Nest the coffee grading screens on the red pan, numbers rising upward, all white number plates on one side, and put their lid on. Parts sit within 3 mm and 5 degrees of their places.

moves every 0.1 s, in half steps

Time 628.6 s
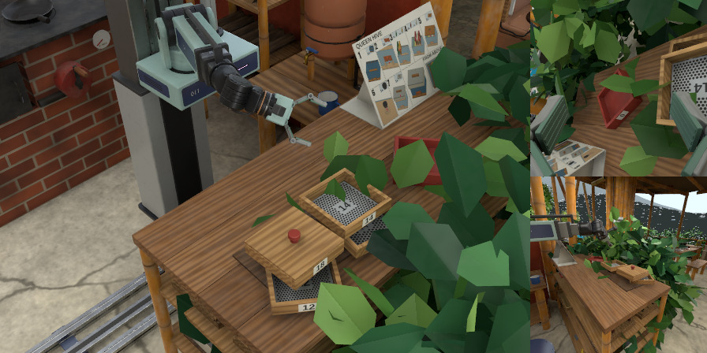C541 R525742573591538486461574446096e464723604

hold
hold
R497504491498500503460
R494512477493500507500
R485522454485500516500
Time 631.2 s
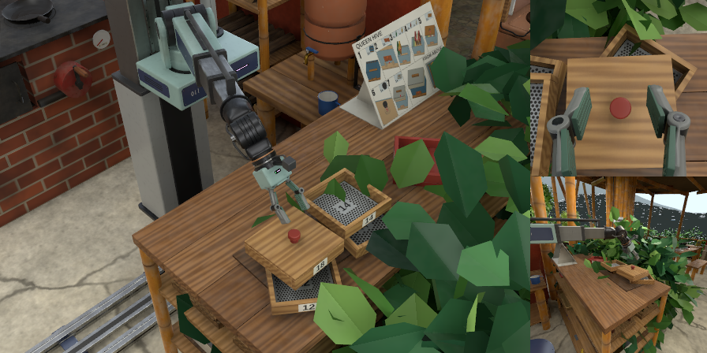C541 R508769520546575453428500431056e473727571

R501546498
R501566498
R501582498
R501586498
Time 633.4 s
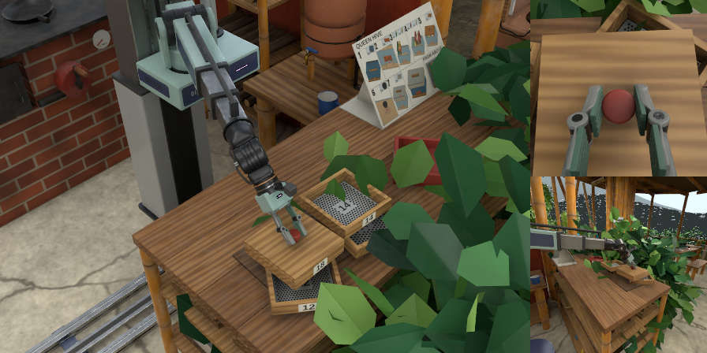C541 R508788520545575452428499431030e474743570

R498458506500490500500
R495448516500480500500
R485454541500468500500
R478466567500458500500
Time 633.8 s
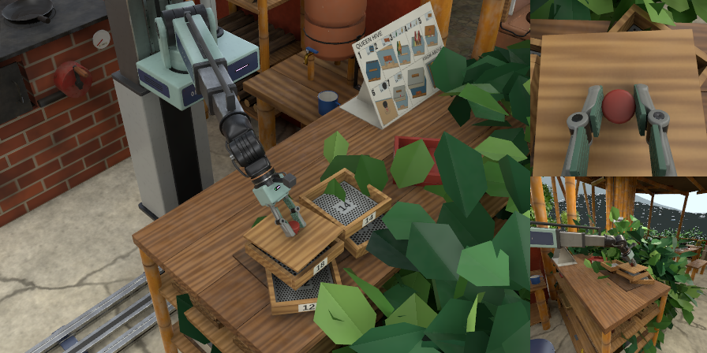C541 R507781522549576457435499424030e471737570

R469482590501452498500
R464490601501450498500
R461496606500450500500
R460498608500450500500
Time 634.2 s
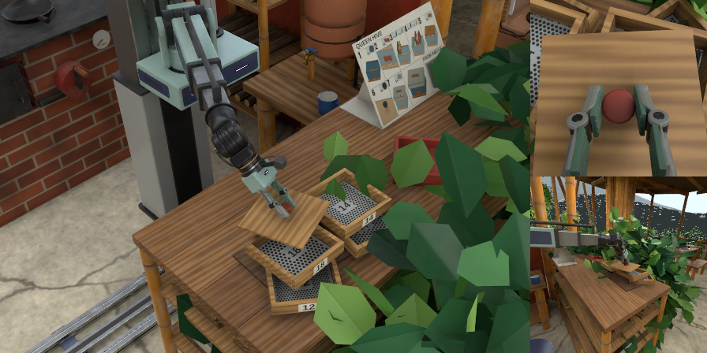C541 R502779538559576472457500409030e462736578

R460498608500448500500
R460498608500448500500
R458498607500448500500
R460498608500448500500
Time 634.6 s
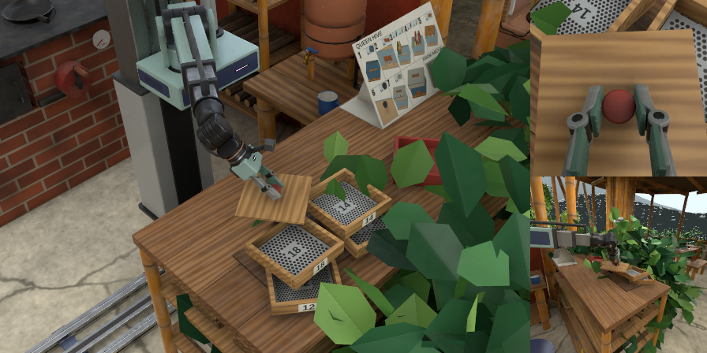C541 R496779555565576490485499401030e453735585

R460500608500450500500
R458500607500450500500
R459502605502450501500
R461504603502448501500
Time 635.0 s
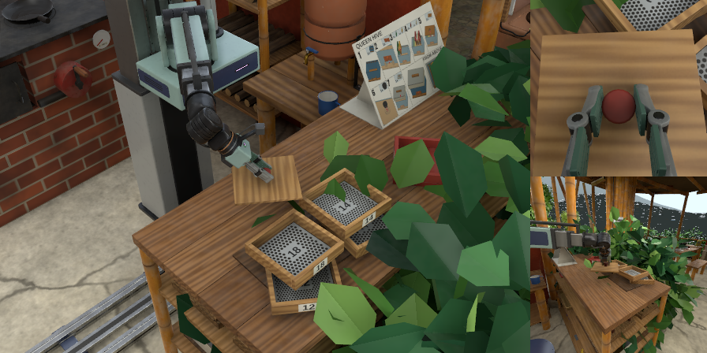C541 R489779573565576508514499401030e448736593

R463512596502448501500
R464520587500448500500
R470534574500448500500
R474548562502450501500
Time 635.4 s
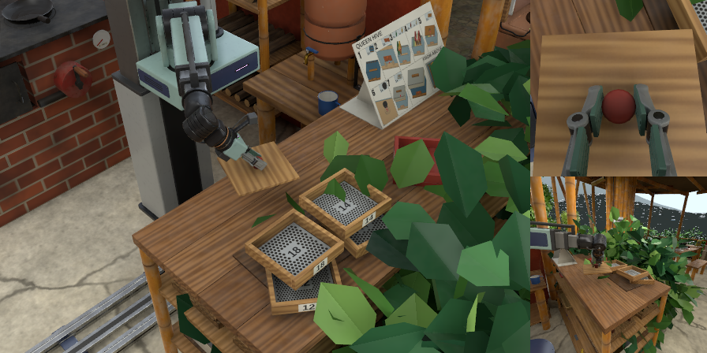C541 R484782588560576527542499409030e445738597

R481562547502450501500
R484574535502450501500
R489586524500448500500
R493594514500450500500
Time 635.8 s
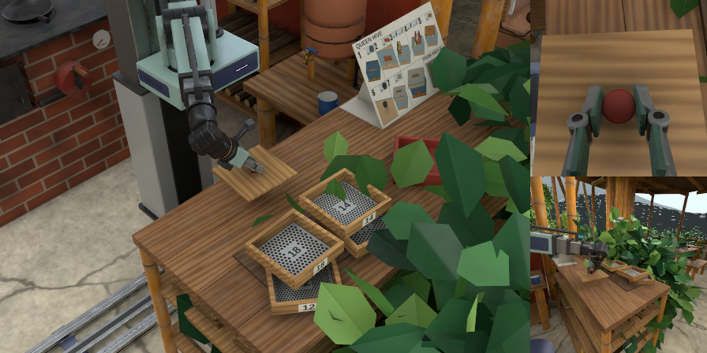C541 R481794595549576543566500425030e448747594

R496590507500458500500
R498578503500468500500
R497558501
R498538499
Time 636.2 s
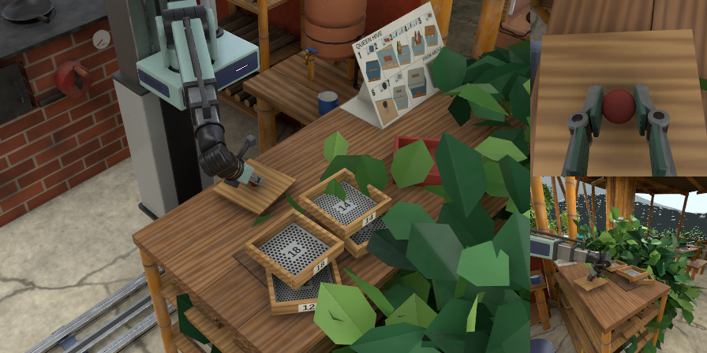C541 R481807596540575553580500440030e453759590

R498520499
hold
R500502500
hold
hold
R500500500
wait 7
R500500500500500500526
hold
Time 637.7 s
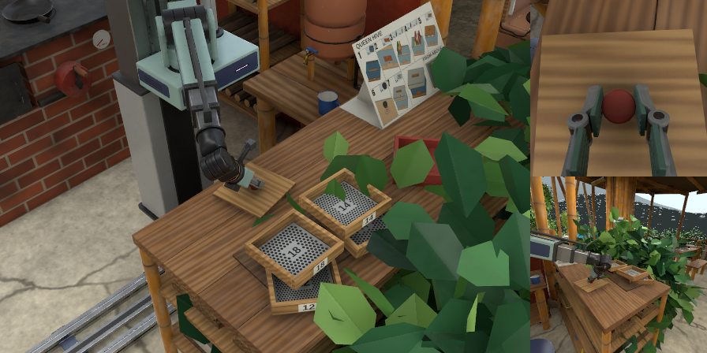C541 R480810596539575553581500441030e453761589

hold
hold
hold
hold
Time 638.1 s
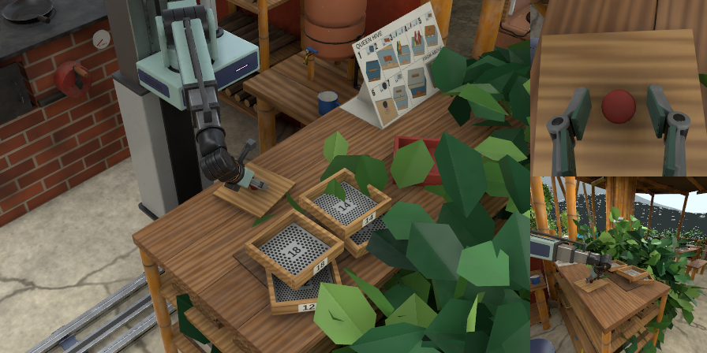C541 R480810596539575553581500441056e453761589

R500498500
R500486500
R500472500500496500500
R500454500499488502500
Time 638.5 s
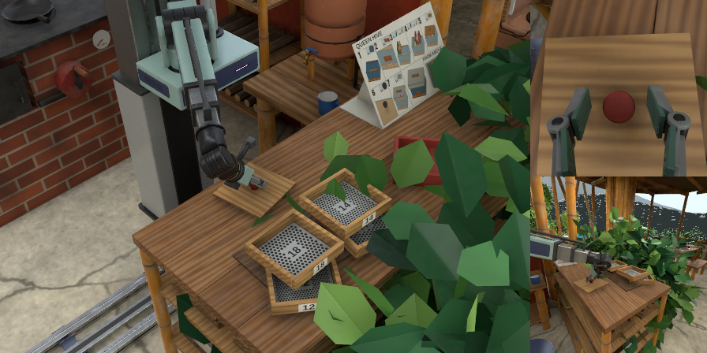C541 R480808595539575553581500441056e453759589

R500444500499476502478
R501442496496466502500
R502448489493458503500
R508458481489456505500
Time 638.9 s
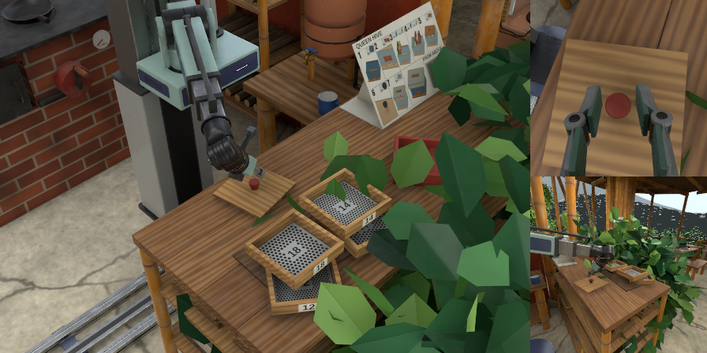C541 R480799595529577557589500455034e458751586

R512468472487454506500
R518478462484454506500
R521484454482454505500
R523488451482454502500
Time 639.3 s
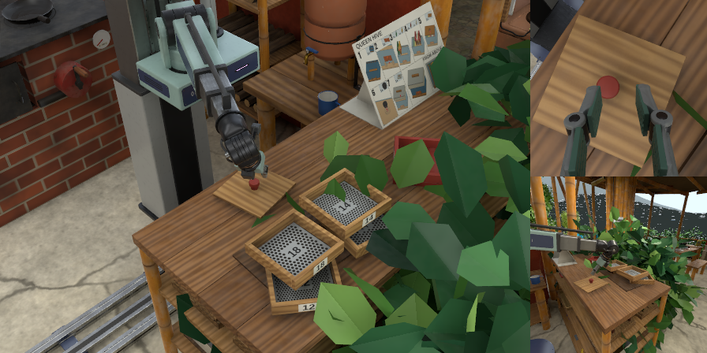C541 R483794588509583554599500483034e468745581

R524490449483452501500
R525490447486452500500
R526490446486452500500
R526490446488452499500
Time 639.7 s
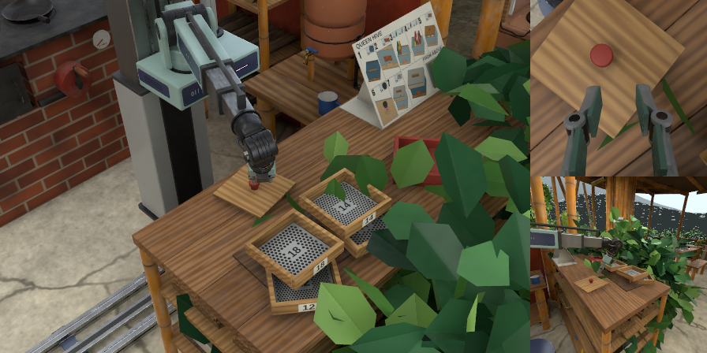C541 R487792579495588548599500510034e479741576

R526490446491452499500
R526490446494452498500
R525490444494452498500
R526490446496452499500
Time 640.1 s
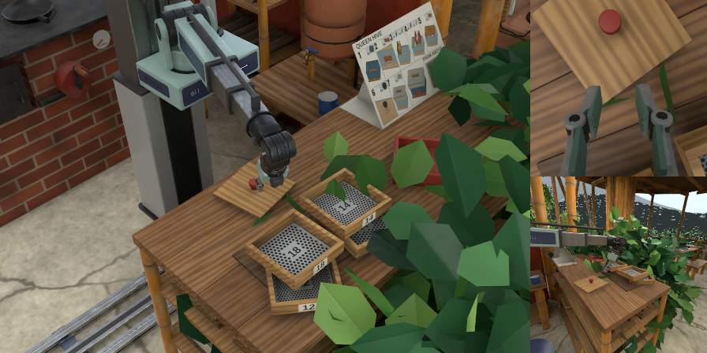C541 R491791570484590541593500537034e489739570

R526490446498452499500
R526490446500452500500
R526490446500452500500
R526490446500452500500
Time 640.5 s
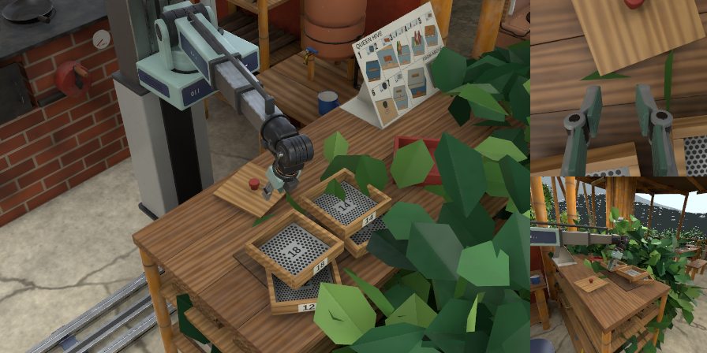C541 R495789561473590535580500561034e498737564

R526490446502452501500
R526490446502452504500
R525490444504452505500
R525490444504452508500
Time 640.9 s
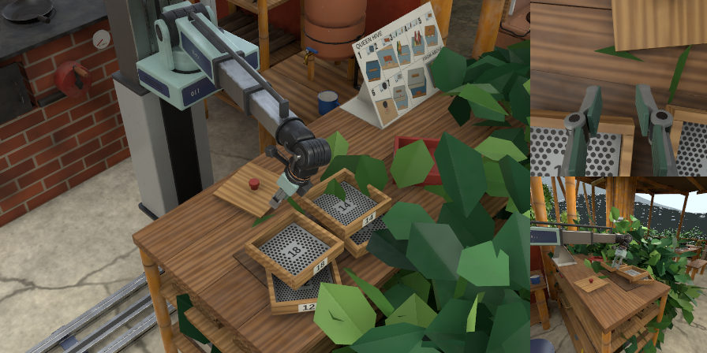C541 R499787552463589528560500580034e507737559

R526488446505452511500
R526488446506452513500
R525488447506454516500
R525490447507454519500
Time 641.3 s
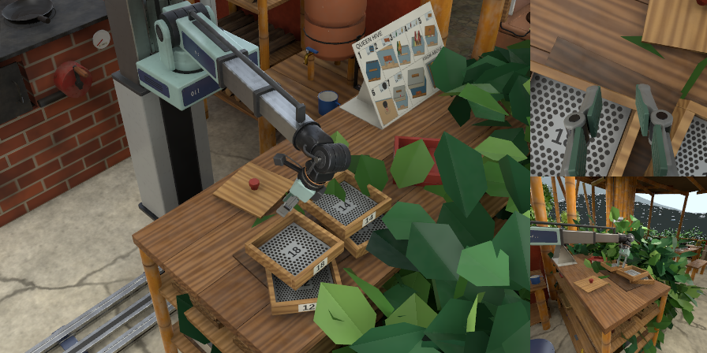C541 R503786543450585520537500593034e517737554

R525490447507454519500
R524490446504454519500
R524488446502454518500
R526488446502454516500
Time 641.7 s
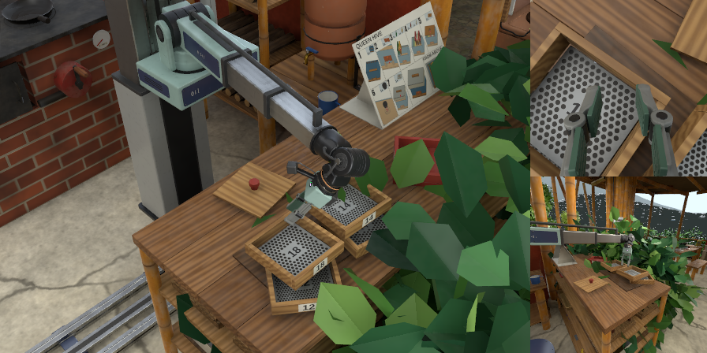C541 R507784535438578507511500599034e528738551

R526488446499452512500
R527490444500452507500
R527490444499452504500
R527490444499452502500
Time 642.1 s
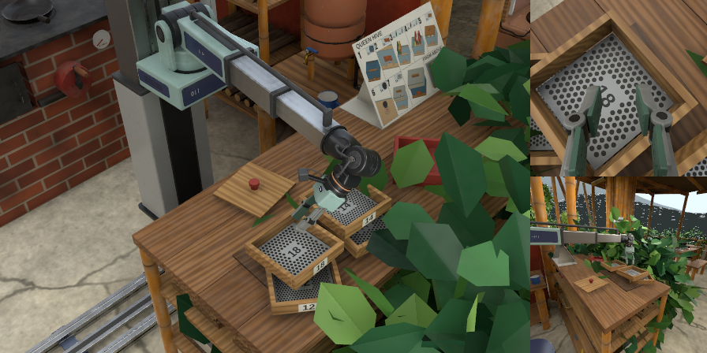C541 R511782526435576492488500599034e534738551

R527490444500452500500
R527490444500452500500
R529488445498452499500
R529488445498452499500
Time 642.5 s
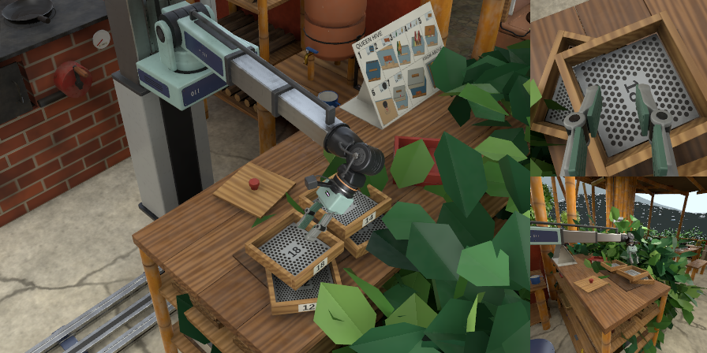C541 R516780516440576473459500591034e536737552

R529488445498452499500
R527490448500454500500
R524492453500458500500
R520494463500468500500
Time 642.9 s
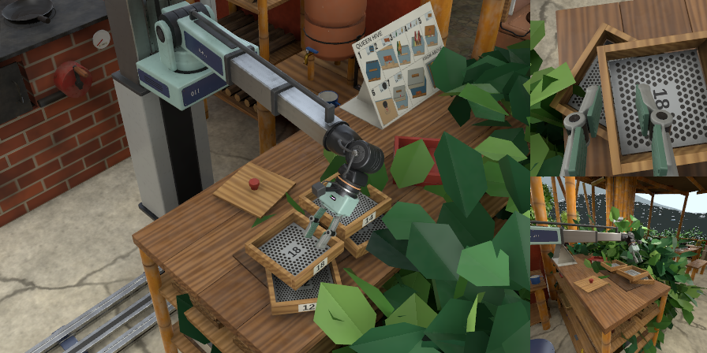C541 R521779508449576459437499578034e535735551

R514494471498476499500
hold
hold
R501500498
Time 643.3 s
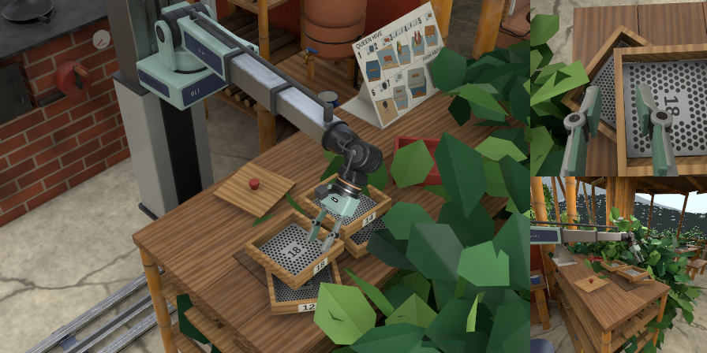C541 R522778505453576455431500572034e534735551

R500500500500498500500
hold
R500500500
hold
R500506500
R500516500
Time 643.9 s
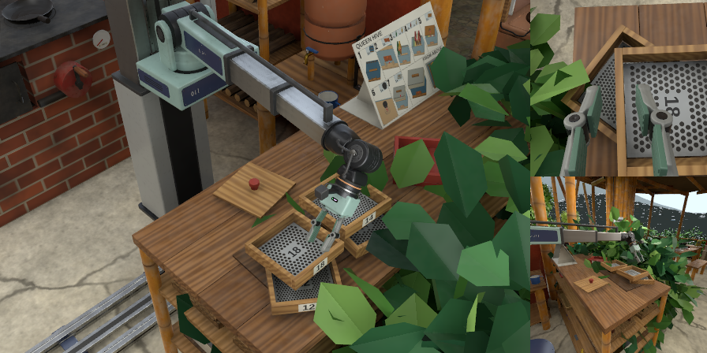C541 R522778505453576455431500572034e534735551

R498538499
R499560497
R498578496
R498586496
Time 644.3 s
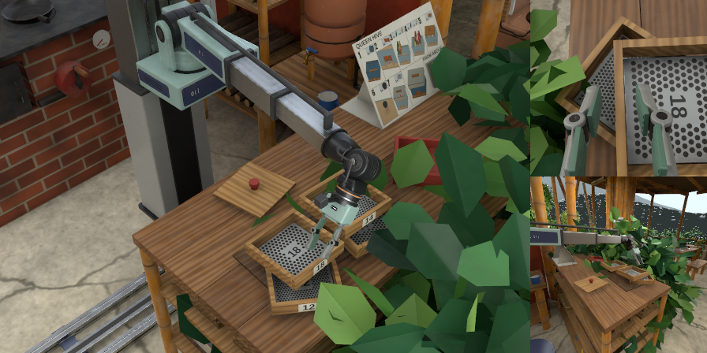C541 R522787505453576455431500572034e534742551

R497578498
R497560498
R498536499
R500518500
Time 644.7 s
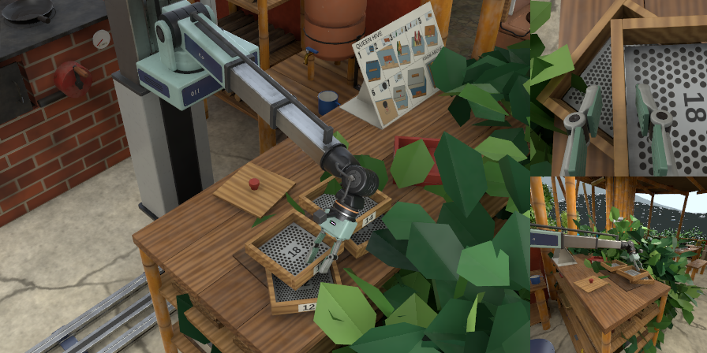C541 R521797504453576455431500572034e534752550

hold
R500502500500500500466
hold
R500500500
